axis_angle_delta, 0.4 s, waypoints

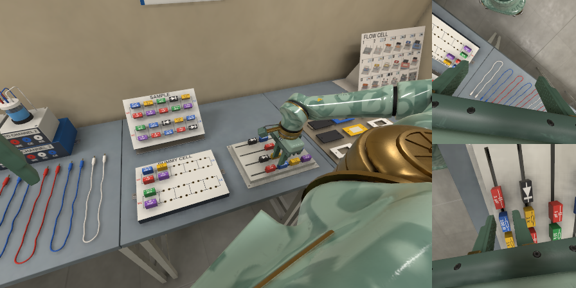R 247 -513 82, 0 0 -100, 90 -43 0, 28. L 340 76 415, 0 0 -100, 0 100 0, 110. Base. Head -44 46. Camera 94 -56 597, 50 -48 -72, -69 -72 0

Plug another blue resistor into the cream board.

right position: -1.7 -2.2 -1.1; rotation: -0.74 0.63 -0.23 0.3
left position: 0.0 0.0 0.0
head: 0.1 0.0
